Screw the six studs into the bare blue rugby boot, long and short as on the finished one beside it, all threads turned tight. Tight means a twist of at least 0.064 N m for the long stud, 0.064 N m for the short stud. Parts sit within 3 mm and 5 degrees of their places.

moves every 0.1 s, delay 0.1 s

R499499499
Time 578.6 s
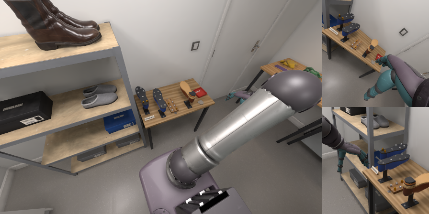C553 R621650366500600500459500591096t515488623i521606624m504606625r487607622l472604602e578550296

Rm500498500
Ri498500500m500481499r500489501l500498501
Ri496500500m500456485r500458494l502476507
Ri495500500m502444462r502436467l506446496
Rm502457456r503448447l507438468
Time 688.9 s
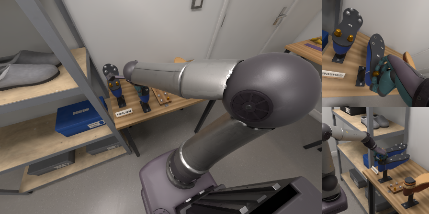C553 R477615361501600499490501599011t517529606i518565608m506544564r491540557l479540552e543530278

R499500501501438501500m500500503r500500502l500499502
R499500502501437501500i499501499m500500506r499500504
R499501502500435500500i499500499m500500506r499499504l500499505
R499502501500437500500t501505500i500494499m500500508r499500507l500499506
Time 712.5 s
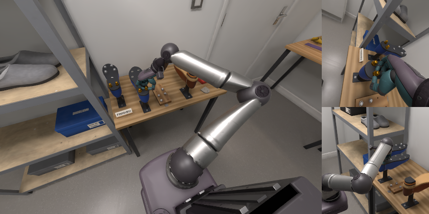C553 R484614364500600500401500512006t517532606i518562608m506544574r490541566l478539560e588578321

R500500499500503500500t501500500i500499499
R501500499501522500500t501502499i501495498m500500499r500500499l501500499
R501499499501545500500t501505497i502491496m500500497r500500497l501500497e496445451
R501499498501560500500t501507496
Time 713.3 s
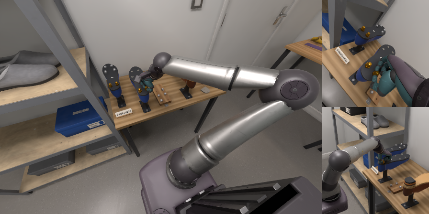C553 R485614364501600499441501580004t518533606i519561608m506544569r490540561l479539556e578550297

R501501497501567500500m500500497r500501497l500500498e391447442
R501501497501568500500t500506497i502490494m500500497l500500498
R501500497501566500500m500500497r500501497
R501500497502562500500m500500497l500501499e378494461
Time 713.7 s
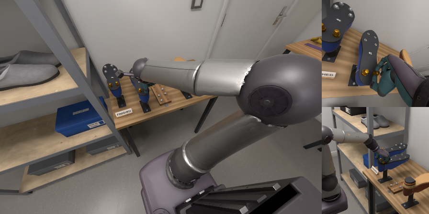C553 R485614364500600499500501600004t518533606i518561608m506544566r490541558l479539553e546530277

R500500497501549500500t500503499i501495498m500500499r500500499
R500500498501531500500t499500500i500500501m500500502r500500501l500500501
Rt500498500i500502500
R501500499500506500500t500495500i500504500
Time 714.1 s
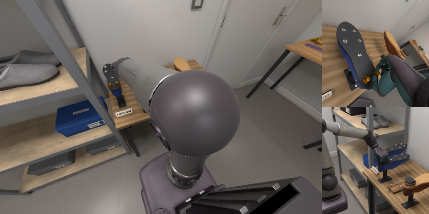C553 R485614363500600500554500584005t518533606i518561608m506544564r490541557l479540552e514529267

Rt500494501i499505499
Rt500497500
Rm500500503r500500502l500500502
Rm500500505r500498503l500500503
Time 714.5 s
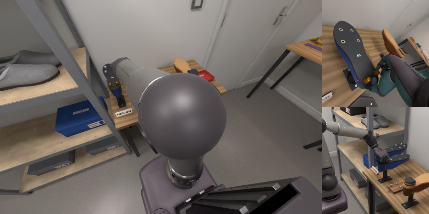C553 R485614363500600500559500581013t518528606i517567608m506544566r490541558l479539553e510530267

Rt499500501m500500506r500497504l500500503
R501500500500492500500t499499501m500500505r500498503l500500503
R502499500500478500500i500499500r500500502l500500503
R502499500500464500500r500500502
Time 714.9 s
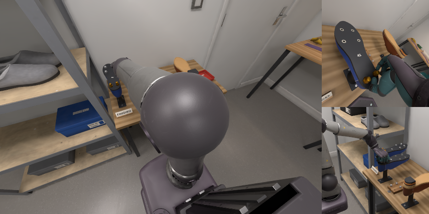C553 R485614363500600500557500582013t517528606i517567608m506544572r490539562l478539557e511530267

R502500501500454500500m500500501r500500502
R500501501500445500500r500500502l501500501
R499501501500440500500r500501502e616529549
R499500501500437501500
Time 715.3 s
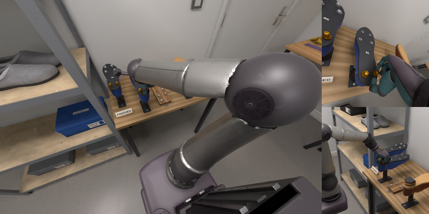C553 R485614364501600499507501600013t517527607i517566608m506543574r490539565l479539559e540529276

R500499501500436501500
R500500501501435501500
R500500502501435501500
R499501502500434500500e556597577
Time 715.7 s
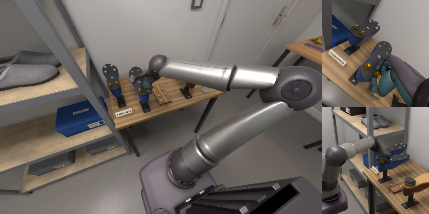C553 R485614364501600500440501580013t517527607i517566608m506543574r491540566l479539559e574546294

R499501501500432500500
R499502500500438500500t501505500i501495500e511575564
R499501499500456501500
R499500499500475501500t500505500i500495500
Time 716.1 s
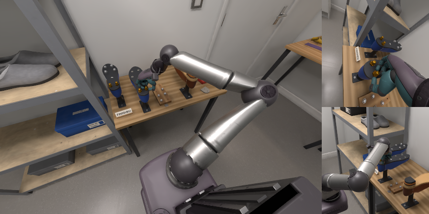C553 R484614364501600500404501529012t517528607i517566608m506543574r491540566l479539559e588574317

Ri501495500
Ri500499500
R500500499500498500500t500500498i501497498
R501500499500510500500t501503497i501494496m500500497r500500498l500500498
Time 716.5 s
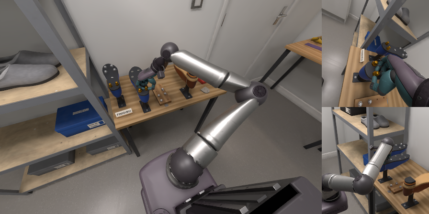C553 R484614364500600500400500507006t517532607i518561609m506543574r491540566l479539559e587580323

R501500499500532500500t501507496i502491495r500500497
R502499498501552500500i501492496m500500497l501500497e495434442
R502499498501563500500t500508497i501490496m500500497r500500497
R502499497501565500500m500500497r500500497l501500498
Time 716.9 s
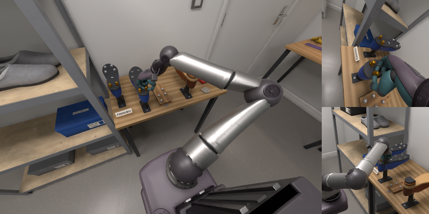C553 R484614364501600500409501541005t518533606i518561608m506544571r491540563l479539557e588571315

R502500498501565501500i502489495m500500497l500500498
R501500498501564501500i502489494m500500497r500500497l500500498e414420426
R501501497501566501500m500500497l500500498
R501501497501568500500m500500497r499500497l500501498
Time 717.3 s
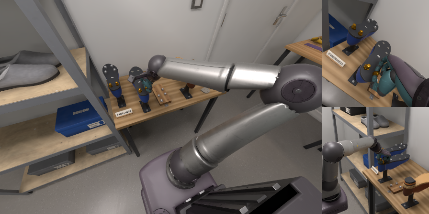C553 R485614364500600499458501591004t518533606i518561609m507544567r491539560l479539554e571542290

R501501497501567500500m500500497r499501498l500501498
R501500497501562500500
R501500497501557500500t500506497i502490494m500501498r500501499e386495463
R501500497501543500500t500503499i501495498m500501500
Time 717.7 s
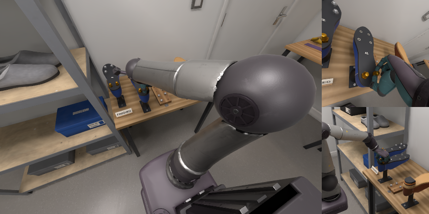C553 R485614364500600499528501596004t518533606i518561609m507544564r490540558l479541552e535528274

Rt500499500i500501500m500500501r500499501l500500501
R501500499500501500500t500497501i500503500r500499501
R502500500500477500500t499495501i499505500
R502501500500459500500t499494501i499506499m500499504r500500502l500500502e585498525
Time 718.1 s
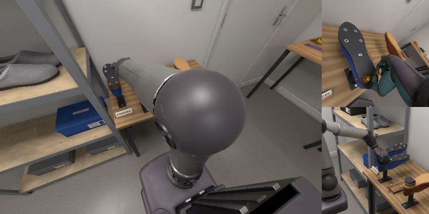C553 R485614363500600500550500587007t518531607i518563609m507544564r490539558l478540553e515529267

R501500501500446500500t499497499i499504499m500500506r500500504
R500500501500437500500t500499499i500501499m500500506r500500503e613520540
R499499501501434501500m500500506r500501505l500500502
R500499501501435501500
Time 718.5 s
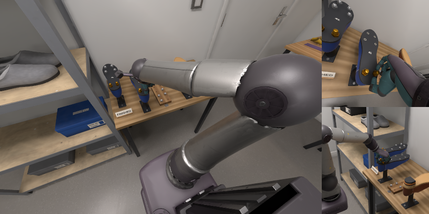C553 R485615364501600499502501600013t517527606i517568608m507543570r490539562l478540555e544530277

R500500501501436501500e597564562
R499500502500437501500r500500502l500500502
R499501501500437500500
R499501501500434500500e545595581
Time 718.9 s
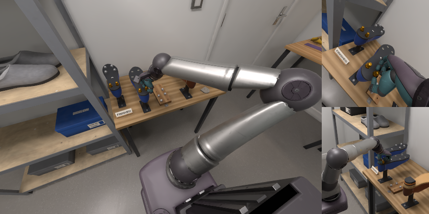C553 R485614364500600500436501576013t517527606i517567608m507543574r490540565l478540557e577548295

R499501500500433500500t500505500i501495500m500500501l501499502
R499501500500448501500
R499501500500468501500i501495500
Ri500495500
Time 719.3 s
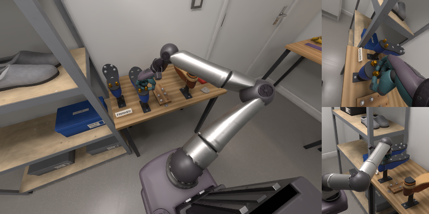C553 R484614364500600500401500513007t518531606i518563608m507543574r490540566l479539559e587575319

Rt500496500i500495500
Rt500498499i500499499
Rt501503498i501496497m500500498r500501498l500500498
R501500499t501508497i502493495m500500497r500500497
